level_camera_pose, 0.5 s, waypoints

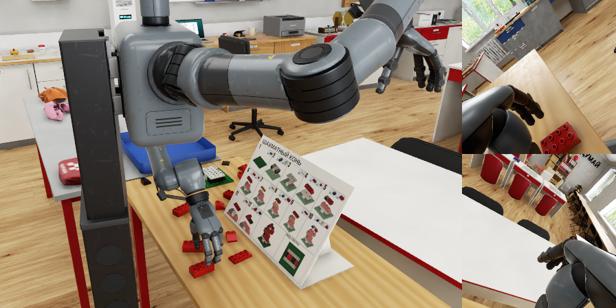R 383 227 887, 1 100 0, 95 -1 30, 96, tips 17 -13 122, 29 106 123, 6 107 125, -18 107 121. L -70 699 915, 0 100 0, -54 0 84, 58, tips 17 -9 124, 27 -84 125, 6 -84 125, -13 -40 67. Base. Camera 760, 0 40 91, 100 0 0
R596557472501600500595499530096t500500500i500500500m500500500r500500500 L483675479500600500446500584058t500500500i500500500m500500500r500500500 B500500500

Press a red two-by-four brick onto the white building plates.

L481678478500600500446500584048t500495500i500505500m500505500
